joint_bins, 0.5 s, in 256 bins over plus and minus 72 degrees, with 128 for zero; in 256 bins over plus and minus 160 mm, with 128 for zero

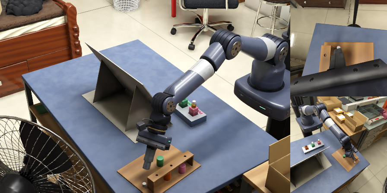R joints -5 71 34 16 43 -25, 827 111 77, 52 23 -82, 37 -93 -3, 0. Torso joints 432. Base. Camera 1508 997 1150, -50 -65 -57, -79 61 -1

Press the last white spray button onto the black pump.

127 136 122 130 123 124 0 128 128 128 128
